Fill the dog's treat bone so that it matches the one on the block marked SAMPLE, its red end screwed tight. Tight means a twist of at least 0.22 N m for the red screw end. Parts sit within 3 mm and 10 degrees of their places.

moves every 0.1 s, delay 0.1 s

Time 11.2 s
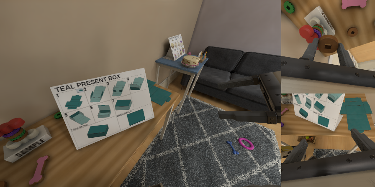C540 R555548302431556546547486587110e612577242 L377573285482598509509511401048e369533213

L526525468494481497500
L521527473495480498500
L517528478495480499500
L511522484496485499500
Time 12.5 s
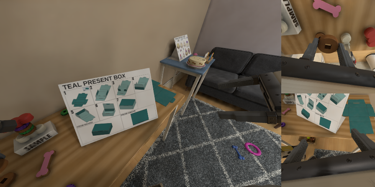C540 R555548302431556546547486587110e612577239 L390588270485599492547500411048e370529210

B500500567
B500500567
B500500560
B500500549
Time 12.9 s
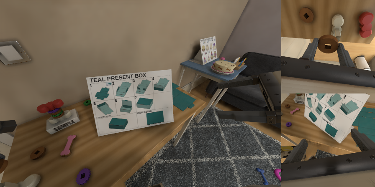C540 R555548302431556546547486587110e612577239 L390588269485599492546500411048e370529210

L500499500 B500500534
B500500517
L500500501
R501500499
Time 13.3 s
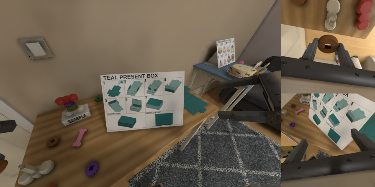C540 R555548302431556546547486587110e612577242 L390588269486599492546500411048e370529207

L500500501
hold
hold
L513507506500498500500
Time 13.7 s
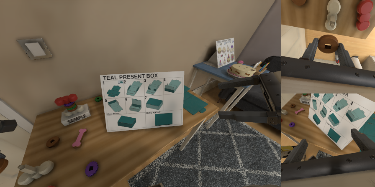C540 R555548302431556546547486587110e612577242 L390588270485599492546500411048e370529208

L525515511500496500500
L521518510
L510516504
L503514501
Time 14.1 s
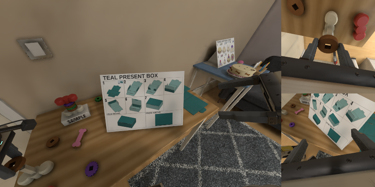C540 R555548302431556546547486587110e612577241 L397594273486599492550500413048e369537215

L501512500
L500507500
hold
hold
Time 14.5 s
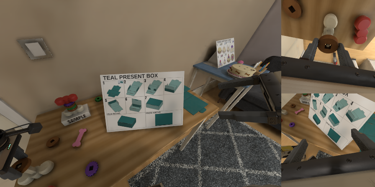C540 R555548302431556546547486587110e612577242 L398598273486599492550500413048e369538216

L500502500500499500500
L500506501
L500514501
L500521500
L500527499
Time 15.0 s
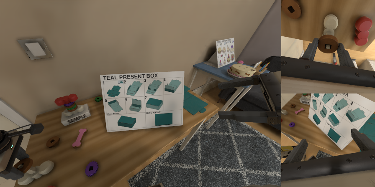C540 R555548302431556546547486587110e612577242 L397601273486599492550500414048e369539216

L500528500
L500520500
L500511500
hold
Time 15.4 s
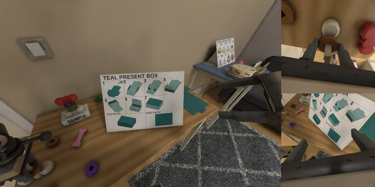C540 R555548302431556546547486587110e612577242 L398611273486599492550500414048e369543217

L500501500
L500500500
hold
L500500500500500500525
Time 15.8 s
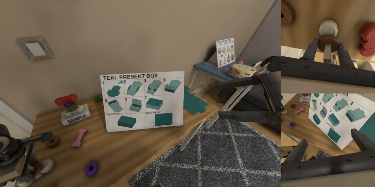C540 R555548302431556546547486587110e612577242 L397613273486599492550500414047e369543217

hold
hold
hold
hold
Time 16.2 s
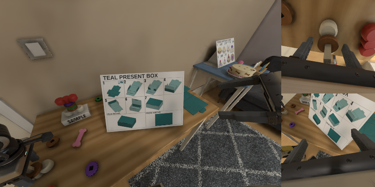C540 R555548302431556546547486587110e612577242 L397613273486599492550500414072e369543217

hold
L501498501
L503485503501499499500
L509473507501497498500
L523472517503492495500
L539479528506488492500
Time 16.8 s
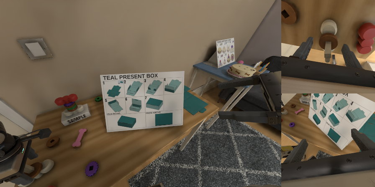C540 R555548302431556546547486587110e612577242 L399607275487599492552500415072e369542218

L546485535507486490500
L547487537507485489500
L546488538507484489500
L543487540508484490500
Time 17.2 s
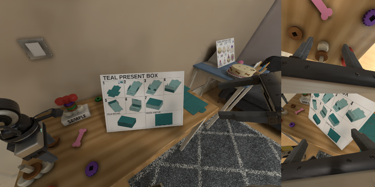C540 R555548302431556546547486587110e612577242 L417599288502600500568499426072e372553231

L537484544508484491500
L529481547508484493500e517509539
L518478551509483495500
L507476553509483497500
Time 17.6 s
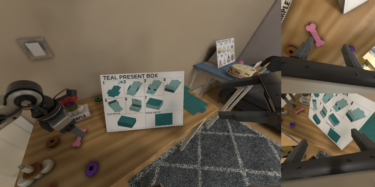C540 R555548302431556546547486587110e612577242 L433592306513598513583497444072e379561249

L497475553508484499500
L490474553508485500500
L486474553508485501500
L484475553507485502500
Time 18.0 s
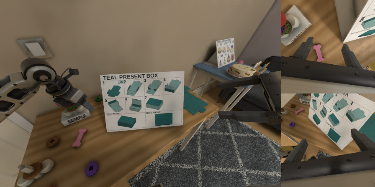C540 R555548302431556546547486587110e612577242 L433582329510596527594500465072e386559262

L483481553507484502500
L482488553507482502500
L483501550507481502500
L485515546507481501500
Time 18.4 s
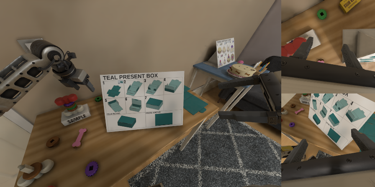C540 R555548302431556546547486587110e612577242 L427573351501593537599504489072e393553274

L487530541507481500500
L488541535506481500500
L490549530505482500500
L491550527505483499500
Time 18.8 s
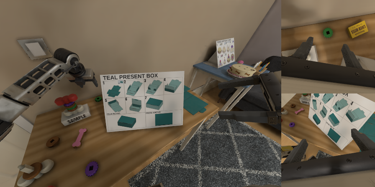C540 R555548302431556546547486587110e612577242 L422584369489589544598503517072e402555280

L492546522504485499500
L494537517503488499500
L496522509502494500500
L497509503
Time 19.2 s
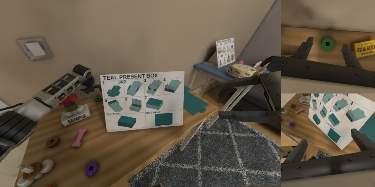C540 R555548302431556546547486587110e612577242 L419602379481588545592500539072e412559284

hold
hold
hold
hold
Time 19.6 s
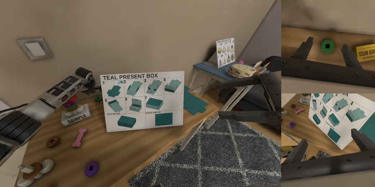C540 R555548302431556546547486587110e612577242 L418604380480587545592500540072e413560284

L502515500500498500500
L504529501500497500500
L504533500
L502526500500499500500
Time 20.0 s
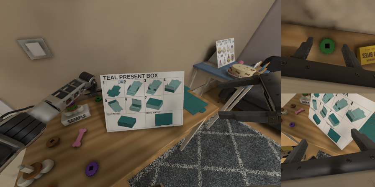C540 R555548302431556546547486587110e612577242 L419612380479587545591500542072e415562285

L501518500500499500500
L501512500e503500501
L501507500
hold
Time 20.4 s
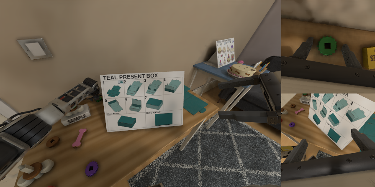C540 R555548302431556546547486587110e612577242 L420619380479587544590500543072e418564285

hold
hold
hold
L500500500500500500460
L500500500500500500460
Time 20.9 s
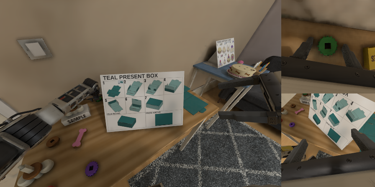C540 R555548302431556546547486587110e612577242 L420619380479587544590500543071e418563285

L500500500500500500460
L500500500500500500490
L500500500500500500490
L500500500500500500490
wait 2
L500499500
L500498500
L499494500
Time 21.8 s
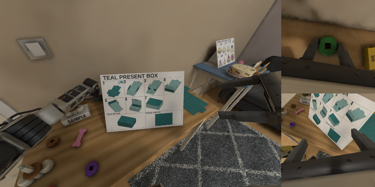C540 R555548302431556546547486587110e612577242 L420619380479587544590500543047e418563285

L499479499500501500500
L499462498500503500500
L501450497500510499500
L503448495499516499500
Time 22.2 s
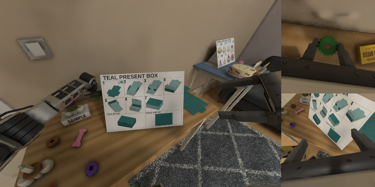C540 R555548302431556546547486587110e612577242 L420608379480587545592500540047e414561284

L505447493499519499500
L507448489499519499500
L508451480499519499500
L509457470500517499500
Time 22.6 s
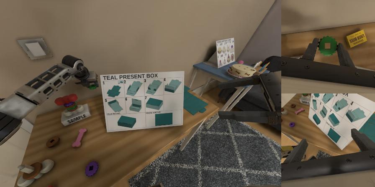C540 R555548302431556546547486587110e612577242 L422586375494587548599499514047e404554282

L509470458501513499500
L508483449501508500500
L508496444501504500500
L508504443501502500500
